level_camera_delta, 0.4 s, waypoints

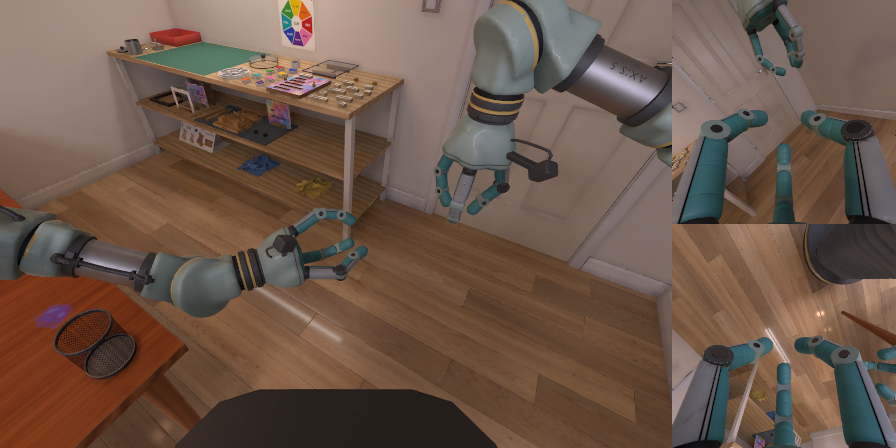R 197 305 379, 0 100 0, -100 0 0, 30, tips 0 -23 146, 20 11 146, -20 11 146. L 24 351 351, 92 0 39, 39 0 -92, 44, tips 0 30 147, 26 -15 147, -26 -15 146. Base. Head 0 42. Camera 1310, 0 67 74, 100 0 0

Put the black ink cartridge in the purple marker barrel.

R500500500500500500499t500500500i500500501m500500501 L500500500t500500500i500500500m500500500 B574457584
